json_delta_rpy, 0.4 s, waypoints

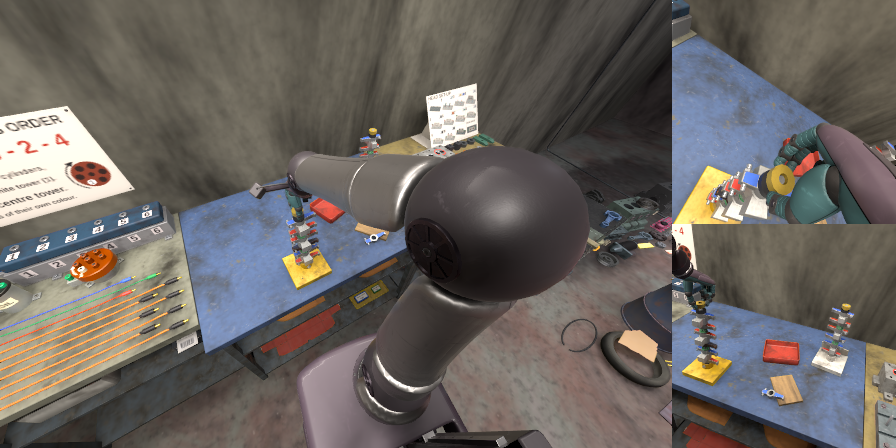R 504 71 1154, 0 0 -100, 100 4 0, 27, tips 16 27 124, 24 68 126, 7 68 126, -9 40 65, -21 39 59. Base. Head -19 48. Camera 16 128 1637, 63 -22 -75, -33 -94 0

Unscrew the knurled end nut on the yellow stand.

{"arm": {"position": {"x": 0.2, "y": 0.2, "z": 1.1}, "rotation": {"roll": 0.3, "pitch": 0.0, "yaw": 29.6}, "grip": 0.11, "thumb": {"thumb_x": 1.4, "thumb_y": 20.3, "thumb_z": -6.1}, "index": {"index_x": -2.0, "index_y": -12.0, "index_z": -3.0}, "middle": {"middle_x": -1.1, "middle_y": -11.2, "middle_z": -3.8}, "ring": {"ring_x": 0.0, "ring_y": 0.0, "ring_z": -4.2}, "little": {"little_x": 0.6, "little_y": 0.0, "little_z": -4.1}}, "head": {"pan": 0.1, "tilt": 0.0}}
